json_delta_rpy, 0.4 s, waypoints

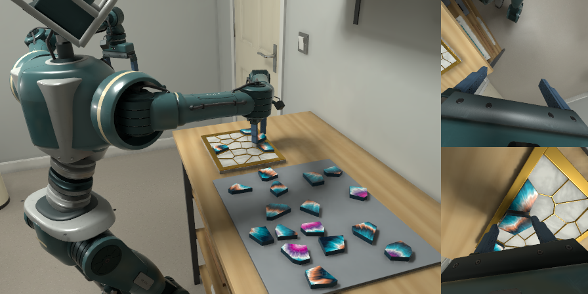R 584 -193 52, 0 1 -100, -98 -22 0, 70. L 354 254 258, 0 0 -100, -23 97 0, 110. Base. Camera -420 -891 619, 67 59 -45, 65 -76 -4

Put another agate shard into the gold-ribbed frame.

{"right": {"position": {"x": 0.2, "y": -0.5, "z": -5.2}, "rotation": {"roll": 0.0, "pitch": 0.0, "yaw": 0.1}, "grip": 0.61}, "left": {"position": {"x": -0.1, "y": 0.1, "z": 0.0}}, "base": {"forward": -0.1, "left": 0.0, "turn_left": 0.0}}
